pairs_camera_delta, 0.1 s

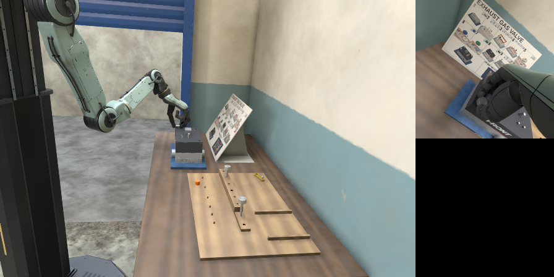R -151 -70 1425, -7 94 33, 98 1 17, 15, tips 19 37 148, 32 71 150, 8 72 150, -13 51 67. Base. Camera 1343, 7 -94 -32

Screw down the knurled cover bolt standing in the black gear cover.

position x=-1 y=+0 z=+0 rotation rx=-1.8 ry=+19.4 rz=+6.4 grip=-15 thumb thumb_x=+3 thumb_y=+16 thumb_z=-4 index index_x=-2 index_y=-9 index_z=-3 middle middle_x=+0 middle_y=-8 middle_z=-3 ring ring_x=+0 ring_y=-1 ring_z=+0 | base forward=+0 left=+0 turn_left=+0.0
